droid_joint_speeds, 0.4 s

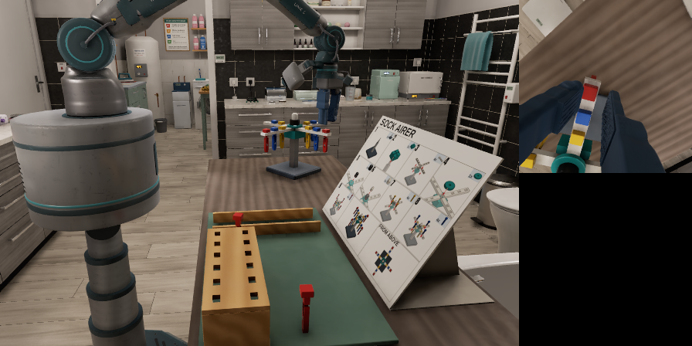R joints 11 53 72 0 55 -115, 696 -124 215, -2 0 -100, -97 -25 1, 26. Torso joints 338. Base. Camera -20 -1060 413, 43 85 -31, 89 -46 -1

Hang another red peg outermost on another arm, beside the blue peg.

[0.31, -0.19, 0.43, -0.02, -0.24, -0.08, 0.71, 0.000, 0.000, 0.000, 0.000]
